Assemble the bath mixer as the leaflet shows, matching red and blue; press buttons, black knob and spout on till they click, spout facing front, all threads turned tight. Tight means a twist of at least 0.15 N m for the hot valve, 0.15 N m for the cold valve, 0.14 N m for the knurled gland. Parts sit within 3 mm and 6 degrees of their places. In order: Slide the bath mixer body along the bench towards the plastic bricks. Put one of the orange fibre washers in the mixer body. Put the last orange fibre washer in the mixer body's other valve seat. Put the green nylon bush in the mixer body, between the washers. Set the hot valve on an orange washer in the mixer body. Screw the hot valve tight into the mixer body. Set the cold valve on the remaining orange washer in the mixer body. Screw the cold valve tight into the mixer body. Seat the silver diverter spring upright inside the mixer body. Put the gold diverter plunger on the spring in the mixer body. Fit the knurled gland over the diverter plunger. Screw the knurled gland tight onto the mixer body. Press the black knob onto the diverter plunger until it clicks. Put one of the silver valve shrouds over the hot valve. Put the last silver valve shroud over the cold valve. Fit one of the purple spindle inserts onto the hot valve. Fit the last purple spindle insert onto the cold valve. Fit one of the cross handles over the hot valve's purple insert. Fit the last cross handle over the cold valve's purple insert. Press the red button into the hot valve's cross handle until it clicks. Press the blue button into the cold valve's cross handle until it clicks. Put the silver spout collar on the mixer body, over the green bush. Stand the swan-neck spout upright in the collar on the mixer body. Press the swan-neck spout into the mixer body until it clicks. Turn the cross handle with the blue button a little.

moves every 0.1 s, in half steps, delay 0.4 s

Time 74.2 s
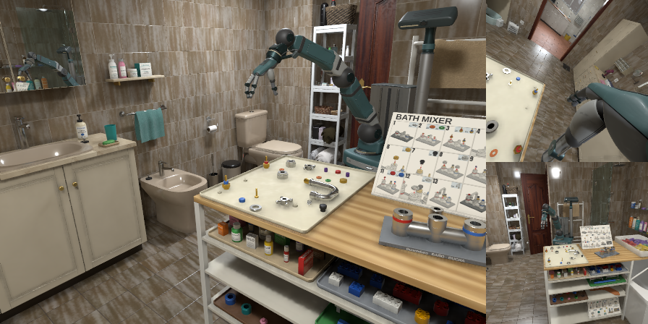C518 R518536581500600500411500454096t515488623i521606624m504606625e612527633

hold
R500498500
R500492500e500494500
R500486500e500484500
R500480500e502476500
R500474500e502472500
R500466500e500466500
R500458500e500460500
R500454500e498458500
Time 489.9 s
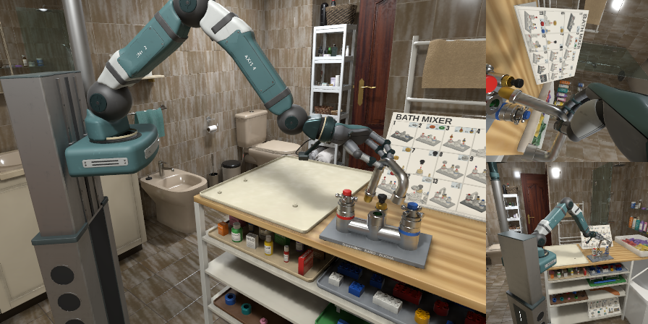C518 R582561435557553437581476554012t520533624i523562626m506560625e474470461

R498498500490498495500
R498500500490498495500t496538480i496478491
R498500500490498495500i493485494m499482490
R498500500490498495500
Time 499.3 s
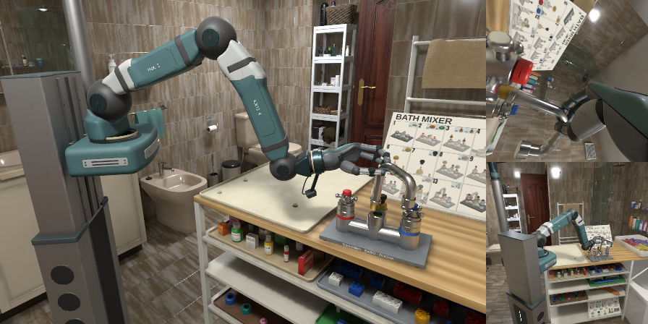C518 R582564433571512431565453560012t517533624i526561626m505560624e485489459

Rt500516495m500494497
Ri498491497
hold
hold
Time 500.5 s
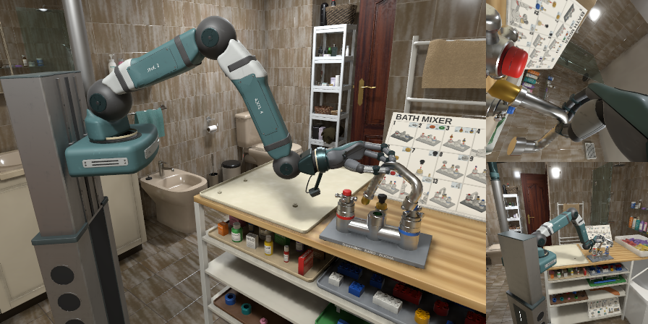C518 R584563432571512431566453559013t515532624i524560625m506560625e485489458

R511472493
R506464497
R500460500
R498460500
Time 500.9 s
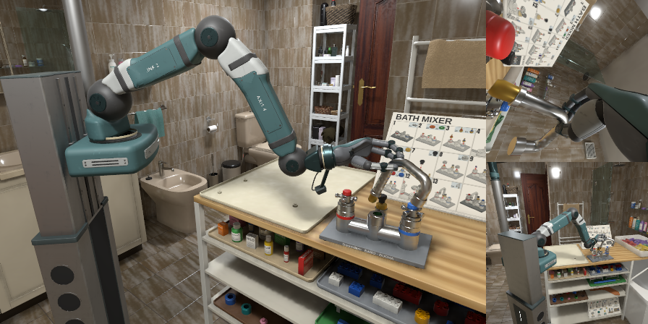C518 R588560430570512430566454559013t515532624i524560625m506560625e485488458

R498460502
R498460502
R498460502
R496464502
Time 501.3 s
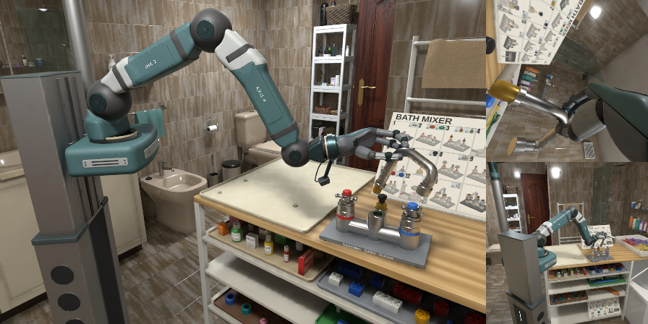C518 R589553429570512430566454559013t515532624i524560625m506560625e483484458

R498478502
R500490500
hold
hold
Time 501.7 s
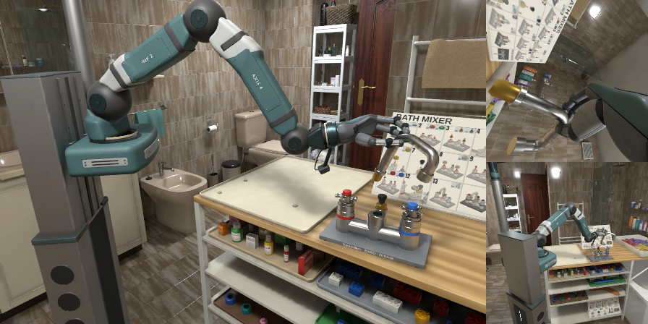C518 R588545429570512430566454559013t515532624i524560625m506560625e480479459

hold
hold
Rt501516495m500495498
hold
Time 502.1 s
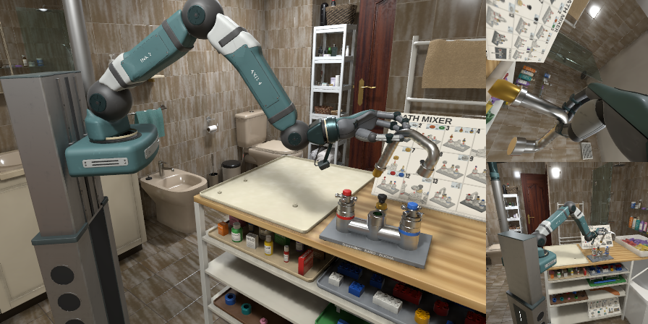C518 R588543429570512430566454559013t515532624i524560625m506560625e478477459

hold
R488500519508496505500
R476500538515492510500
R466498555521490512500
R464500561523490514500
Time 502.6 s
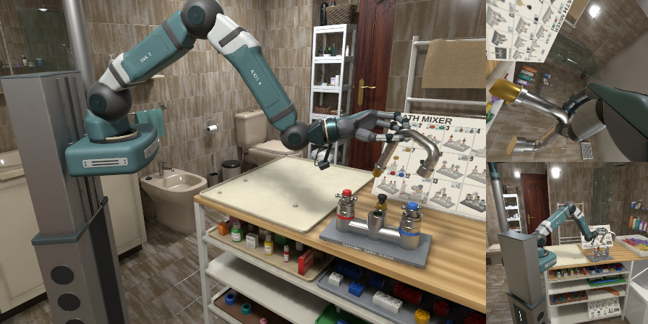C518 R588543429570512430566454559013t515532624i524560625m506561625e478477459

R464500563524490516500
R464502563526490519500
R463500565526490519500
R463500565524492520500
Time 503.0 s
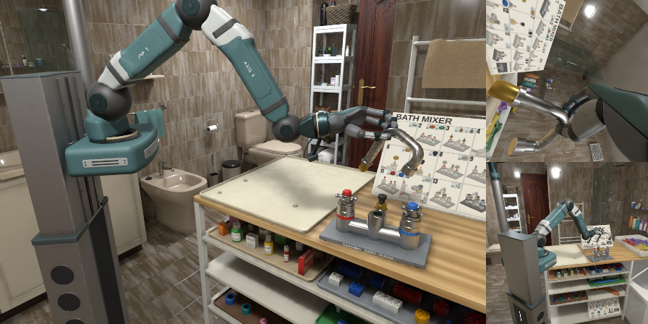C518 R583544438573524436566451557013t515532624i524560625m506561625e475471462

R465500565524492520500
R463502567524492520500
R463502567524494520500
R463502567524494520500
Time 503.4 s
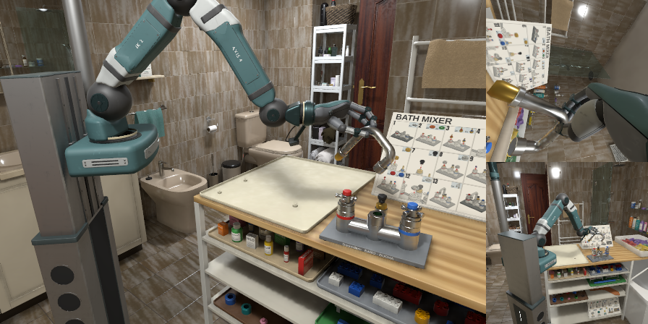C518 R576545452572544447569450552013t515532624i524560625m506561625e468463467

R465502567522494522500
R465504567522494522500
R465506569522496522500
R463512569524498524500
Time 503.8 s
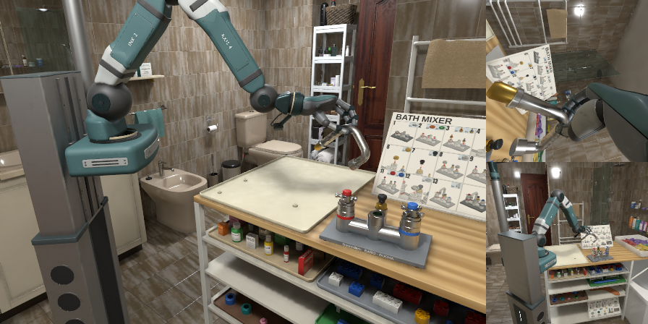C518 R568547465567563460574452547013t515532624i524560625m506561625e460456471

R465514569522498524500
R465518567522498524500
R465522567522500524500
R465526567522502524500
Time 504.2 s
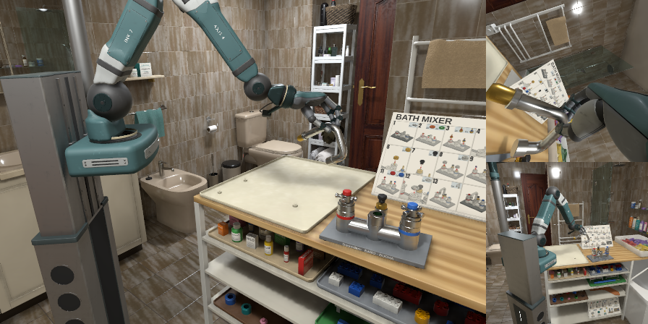C518 R561549480557578473580457542013t515532624i524560625m506561625e453451475

R467530569520502526500
R467532569518502526500
R467532569517504528500
R465534571517504528500t502517495
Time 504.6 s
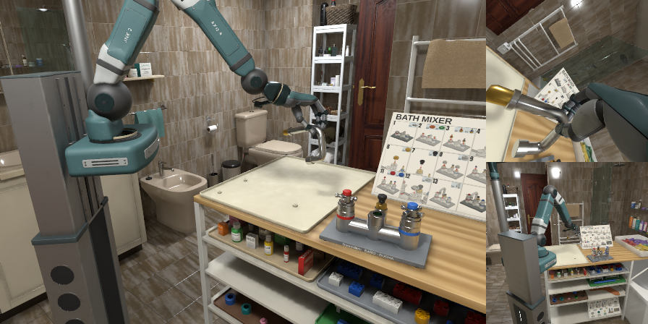C518 R553554494542590487586465536013t514532624i524560625m506561625e450449479

R465534571515506528500
R465536573515506528500
R465536573513508529500
R462536575511508529500
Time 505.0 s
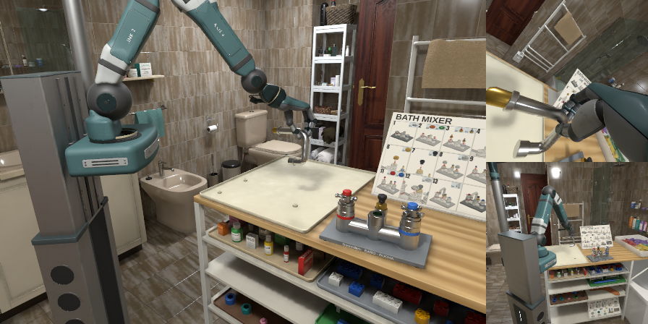C518 R546561508524597499593477530013t514532624i524560625m506561625e450450483

R462536577509508529500t503516495m500496499
R462536577507508527500
R467534569506508525500
R472528556504508520500
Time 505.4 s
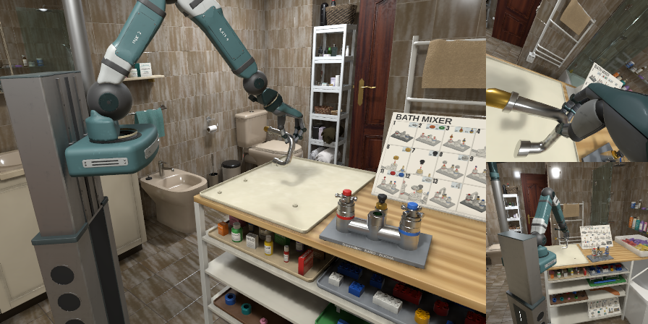C518 R538569523504600508597494524013t514532624i524560625m506561625e453452488

R483514532503506512500
hold
hold
hold
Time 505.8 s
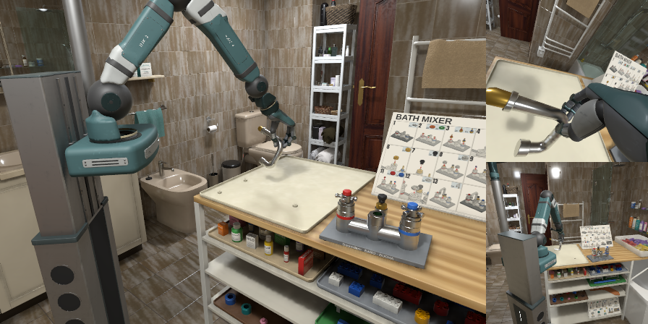C518 R531577537486598513598511519014t515532624i524560625m506561625e456456495

hold
hold
R498498502
hold
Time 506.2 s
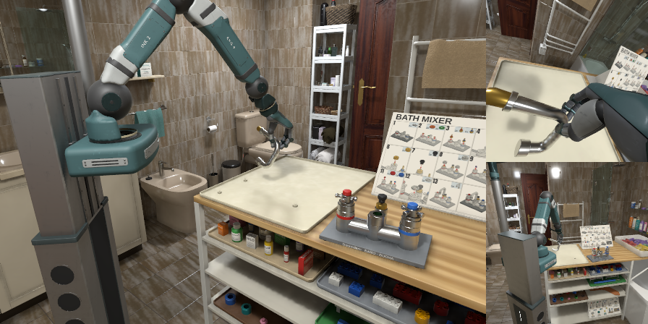C518 R529578540483597515597514517014t515532625i524560625m506561625e457458497

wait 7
Rt502514496i498493498m500497500
Rt502513496m500498500
Rt502512496
hold
hold
R500514502t502511497
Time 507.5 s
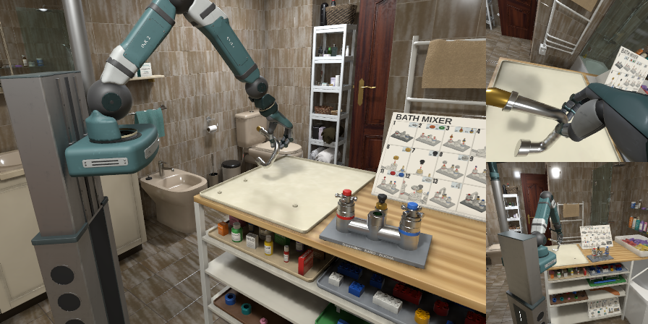C518 R529578540483597515597514518014t515532625i524560625m506561625e457458497

R500530502i499493498
R500538502
R500534500
R498520500
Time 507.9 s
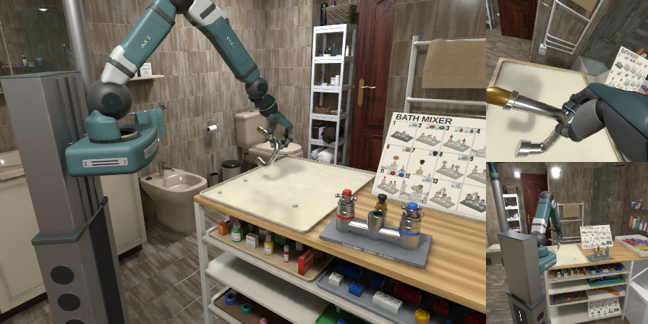C518 R529578540483597515597514518014t515532624i524561626m506561625e457458497

hold
hold
hold
Rt502509498i499494498m500499500
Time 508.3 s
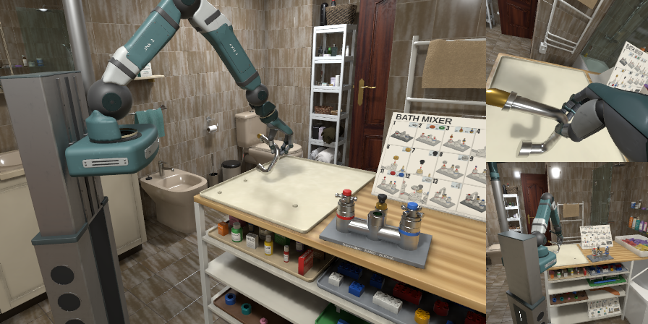C518 R529585540483597515597514518014t515531624i524560626m506561625e461461499

Ri499495498
Rt501508498
Rt501507498i499496499m501499500
hold
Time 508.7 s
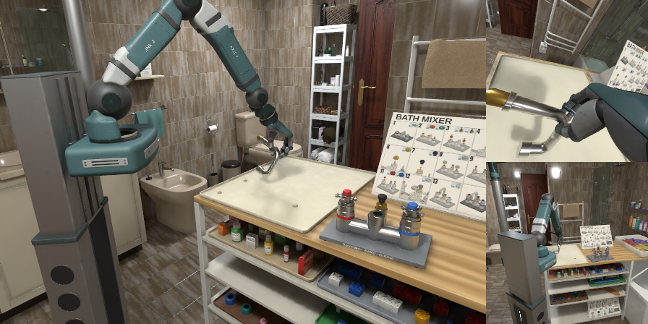C518 R529586540483597515597514518014t515531624i524560626m506561625e461462499

hold
Rt501507498m500499499
hold
Rt501507498
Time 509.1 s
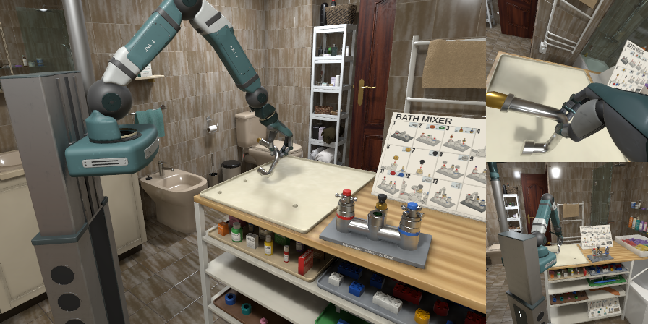C518 R529586540483597515597514518015t515531625i524561625m506562626e461462499

hold
hold
Rt501506499i499497499
hold
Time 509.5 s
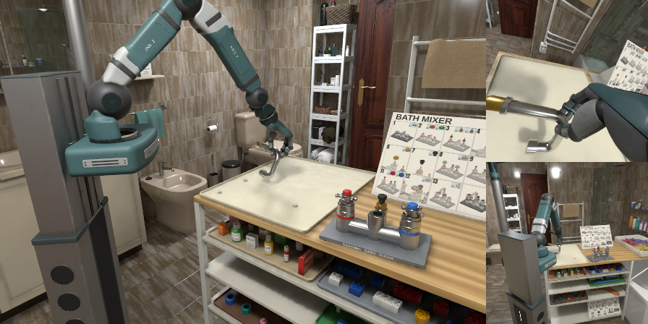C518 R529586540483597515597514518016t515530625i524561626m506562625e461462499

Rt501505499m500499500
hold
Ri500497499m500498499
hold
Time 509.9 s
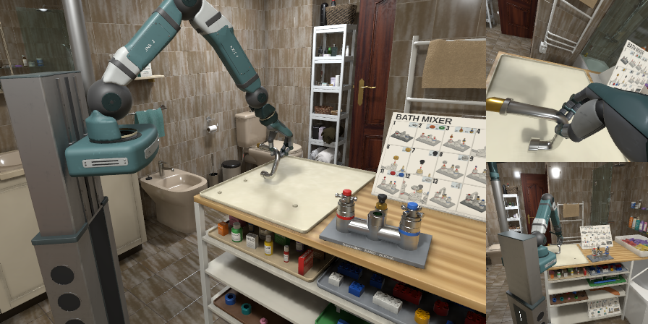C518 R529586540483597515597514518016t515530625i524561626m506562625e461462499

hold
R510508499498498500500
R520518500
R526524501498496498500
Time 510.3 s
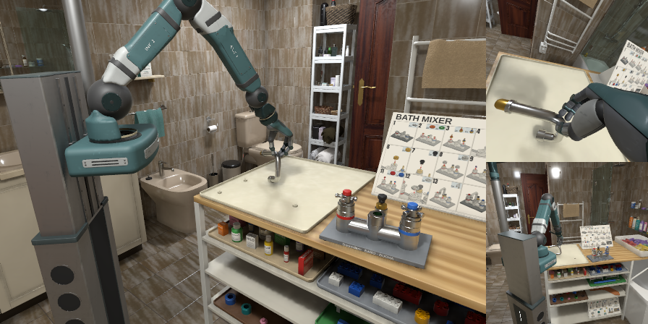C518 R529585540483597515597514517011t515534624i523560625m506561625e461462499

R524530500498496498500t500501500
R522534498496496498500
R520534498496496500500m500499500
R520534498496496500500
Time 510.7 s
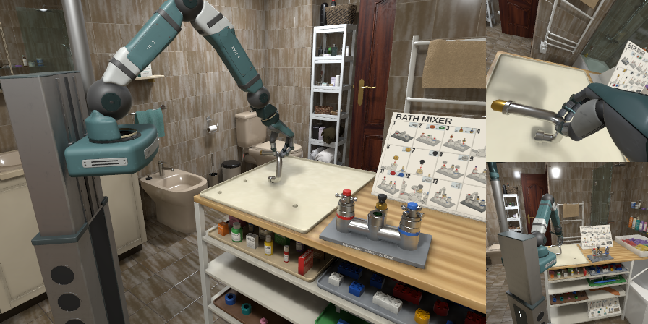C518 R531586540483598514597514518011t515534624i524560625m506560624e463463500

R524526498498496498500
R522524498498496496500
R522524500498494496500
R520528500496494498500
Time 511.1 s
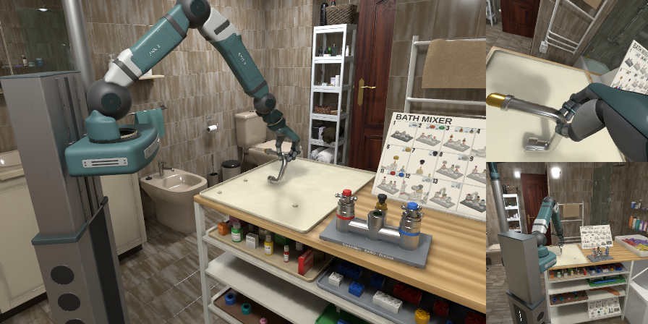C518 R536592540484598511597513521015t515531625i524562626m506561624e467468501

R518532500496494498500
R516530502498494498500
R514530503498494496500
R512532503498494496500t500503501i500497501m500497501
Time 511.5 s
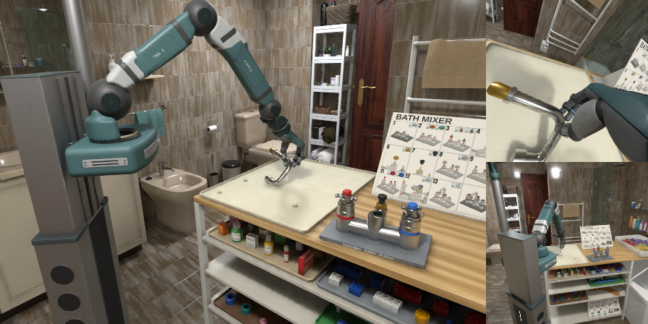C518 R541597540486599509596512524014t516532624i524563626m506560624e471473502

R512534503496494498500
R508532503496494498500t499504500i500496500m500496500
R506530503498494498500t499506500i500494500m500495500
R502520502498496498500t500506500m500495500
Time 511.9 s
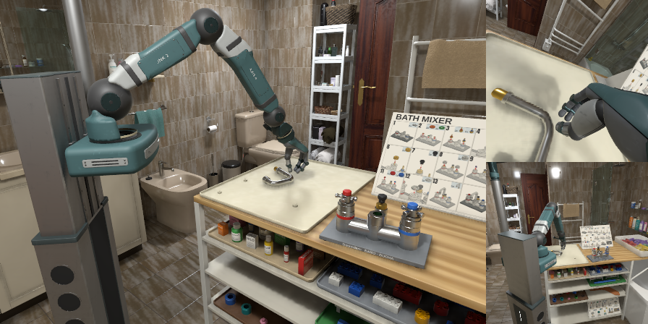C518 R545603540487599506596511527009t516535624i524558625m506560624e475479503

Rm500495500
Rt501504499i499497499m500499500
Rm500499500
Ri500498499m500499499
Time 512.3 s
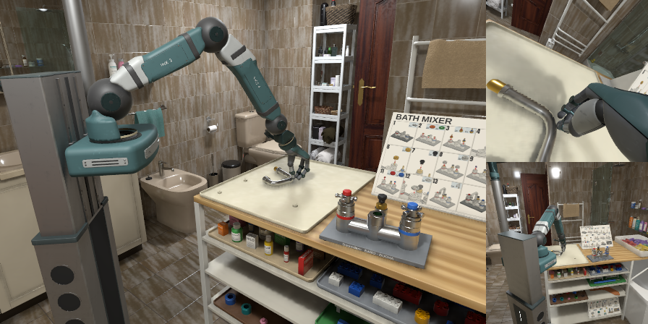C518 R547610541488599503594510531001t515539625i524554626m506556625e478485505

Rt500504499i500498499
hold
hold
R497480506500498500500t501503499m500500499
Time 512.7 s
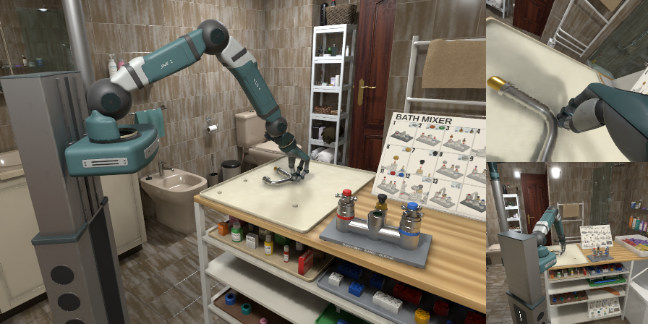C518 R547611541489599503594510532000t515542625i524551626m507553626e479486505

R492460515498494498500t500495500i500506500m500506500
R482452536498486496500t500485500i502516501m500514500
R475462554497480494500t500481500i500514500m500517501
R479484548497482494500i499514500
R487504529498490496500m500506500
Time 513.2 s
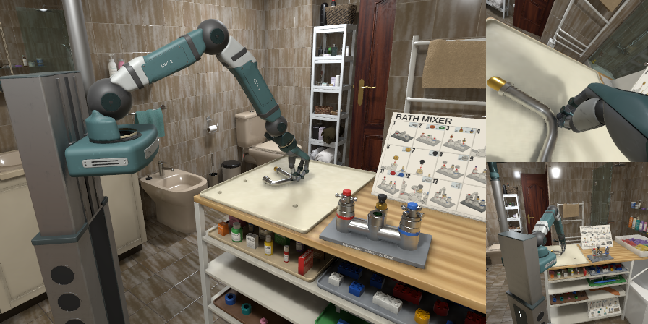C518 R547610541489599503594510533000t515543625i524551626m507553625e478485505

R495510512
Rt500498500
R498500502500500500500t500499500
hold
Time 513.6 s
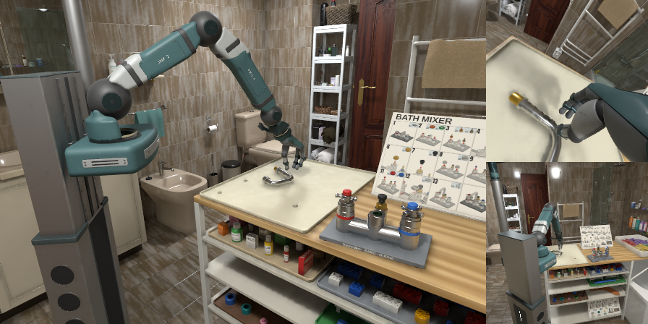C518 R543603550493600500590507543026t515526625i524566626m507569626e473480508

hold
hold
hold
hold
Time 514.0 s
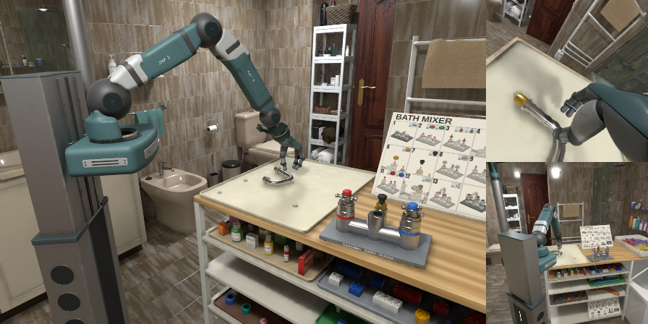C518 R542604551493600500589506544032t515523625i523570626m507571625e474481509

hold
R502500498
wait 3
R498520500
R496540500
R496546502
